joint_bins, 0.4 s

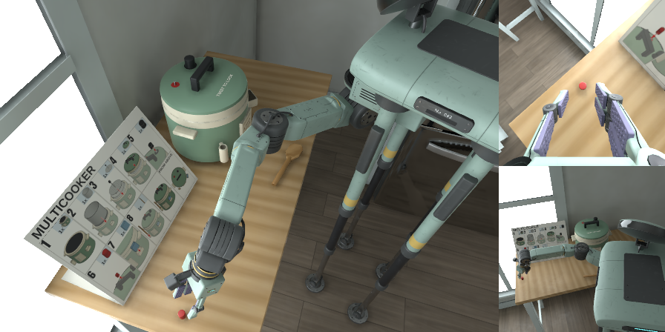R joints -69 103 -89 51 -99 84 49, 200 756 78, 13 38 -91, 95 -33 0, 46. Torso joints 618. Base. Camera -75 853 911, 41 -46 -79, -74 -67 0

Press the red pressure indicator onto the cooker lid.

125 119 123 119 124 118 124 97 128 128 128 128
